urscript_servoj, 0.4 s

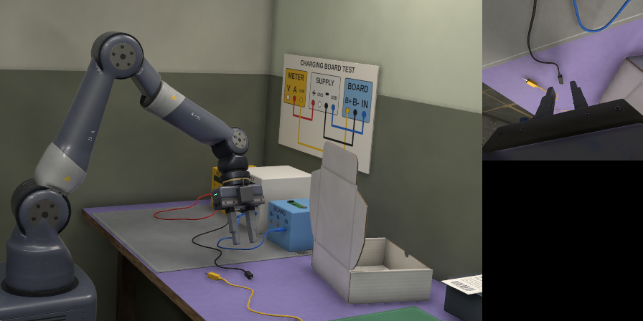R joints 5 30 91 -29 60 100, 491 -130 878, 0 -42 -91, 100 0 1, 32. Torso joints 394. Base. Camera -301 -1530 1369, 47 86 -19, 88 -47 6
servoj([0.0853, 0.5294, 1.5805, -0.5052, 1.0467, 1.7482])
rq_move(182)
set_torso([0.394])
set_base([0.000, 0.000, 0.0000])

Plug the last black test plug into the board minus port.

servoj([0.1206, 0.5817, 1.5666, -0.5099, 1.0592, 1.8580])
set_base([0.000, 0.000, -0.0001])
